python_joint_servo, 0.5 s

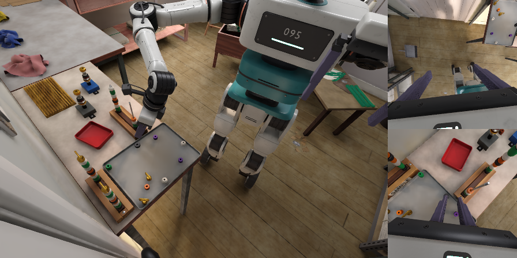R joints 81 50 -92 100 -117 93 118, 502 -340 80, 15 -34 -93, -92 -39 0, 31. L joints 131 37 -94 99 126 -105 65, 380 159 393, 0 0 -100, 0 -100 0, 128. Torso joints 392. Base. Camera 802 9 667, -56 -25 -79, -49 87 8
right.servo_j([1.413, 0.880, -1.601, 1.750, -2.036, 1.621, 2.064])
right.gripper.move(0.031)
left.servo_j([2.288, 0.653, -1.646, 1.734, 2.200, -1.826, 1.143])
left.gripper.move(0.128)
torso.move(0.392)
base.move(0.000, 0.000, 0.000)

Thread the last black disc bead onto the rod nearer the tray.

right.servo_j([1.377, 0.683, -1.561, 1.447, -1.989, 1.703, 2.325])
